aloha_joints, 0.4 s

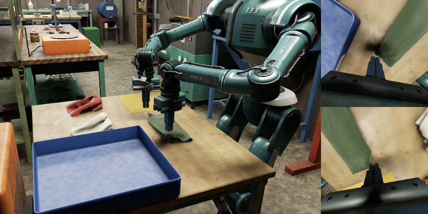R joints 64 31 -78 92 68 -89 -17, 467 -125 67, 0 -1 -100, 97 -23 0, 2. L joints 63 29 -77 92 66 -90 -12, 468 112 68, 0 0 -100, -95 -32 0, 0. Torso joints 434. Base. Camera 873 958 518, -37 -85 -37, -92 40 2
[1.093, 0.504, -1.340, 1.600, 1.153, -1.570, -0.201, 0.00, 1.112, 0.540, -1.369, 1.610, 1.178, -1.552, -0.299, 0.02, 0.434, 0.000, 0.000, 0.000]

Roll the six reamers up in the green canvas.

[1.094, 0.432, -1.380, 1.595, 1.137, -1.561, -0.326, 0.00, 1.104, 0.476, -1.398, 1.622, 1.162, -1.549, -0.361, 0.00, 0.434, 0.000, 0.000, 0.000]
